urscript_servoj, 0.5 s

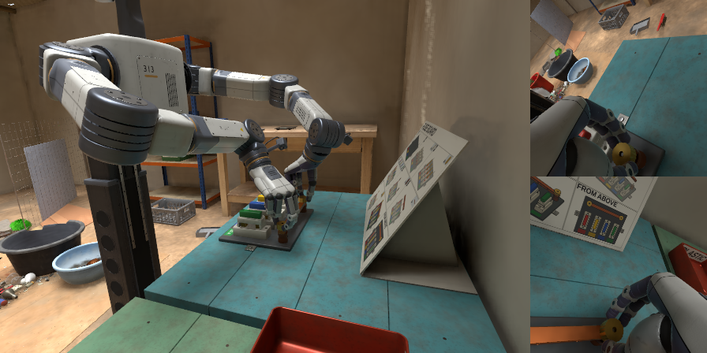R joints 69 27 -96 108 33 -95 113, 514 -87 860, 0 0 -100, 88 -47 0, 21, tips 14 29 125, 26 64 126, 6 65 125, -10 43 56, -22 42 51. L joints 82 12 -108 65 104 -103 -159, 512 114 859, 0 -1 -100, 84 -54 0, 21, tips 18 -29 124, 24 -64 125, 7 -66 126, -10 -43 56, -22 -42 51. Torso joints 726. Base. Camera 734 -684 1138, -38 89 -25, 92 38 -5
servoj([1.2034, 0.4752, -1.6773, 1.8794, 0.5749, -1.6634, 1.9682]) # right
rq_move(199) # right
set_thumb([0.014, 0.029, 0.125]) # right
set_index([0.026, 0.064, 0.126]) # right
set_middle([0.006, 0.065, 0.125]) # right
set_ring([-0.010, 0.043, 0.056]) # right
set_little([-0.022, 0.042, 0.051]) # right
servoj([1.4245, 0.2088, -1.8834, 1.1375, 1.8177, -1.7988, -2.7800]) # left
rq_move(200) # left
set_thumb([0.018, -0.029, 0.124]) # left
set_index([0.024, -0.064, 0.125]) # left
set_middle([0.007, -0.066, 0.126]) # left
set_ring([-0.010, -0.043, 0.056]) # left
set_little([-0.022, -0.042, 0.051]) # left
set_torso([0.726])
set_base([0.000, 0.000, 0.0000])

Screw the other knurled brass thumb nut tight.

servoj([1.2039, 0.4751, -1.6766, 1.8792, 0.5770, -1.6649, 1.9683]) # right
rq_move(152) # right
set_thumb([0.015, 0.020, 0.125]) # right
set_index([0.024, 0.074, 0.125]) # right
set_middle([0.006, 0.073, 0.126]) # right
set_ring([-0.010, 0.041, 0.062]) # right
set_little([-0.022, 0.039, 0.056]) # right
servoj([1.4247, 0.2068, -1.8827, 1.1380, 1.8133, -1.7989, -2.7803]) # left
rq_move(151) # left
set_thumb([0.016, -0.020, 0.124]) # left
set_index([0.023, -0.075, 0.125]) # left
set_middle([0.007, -0.074, 0.125]) # left
set_ring([-0.010, -0.041, 0.062]) # left
set_little([-0.021, -0.040, 0.056]) # left
set_base([0.000, 0.000, 0.0001])
